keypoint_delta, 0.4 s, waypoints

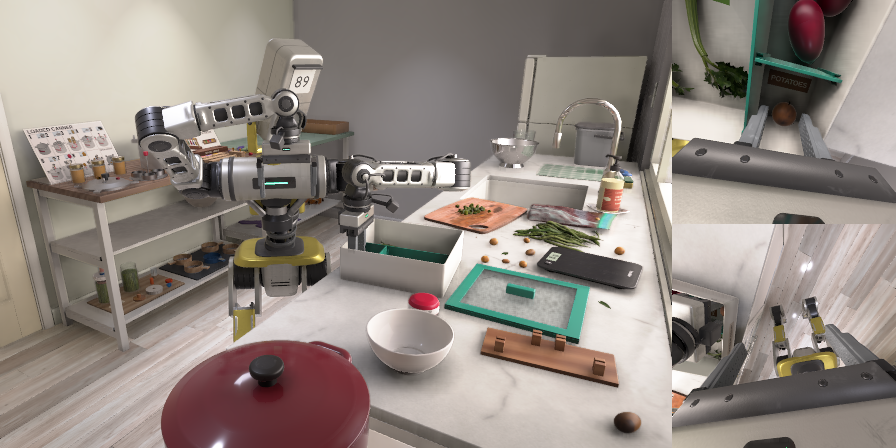R -117 290 1081, 0 100 0, -100 0 -10, 110. L 51 450 1065, 0 100 0, -40 0 -92, 44. Base. Camera 504, 0 33 95, 100 0 0

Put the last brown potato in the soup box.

R500500500 L499430500 B500500500
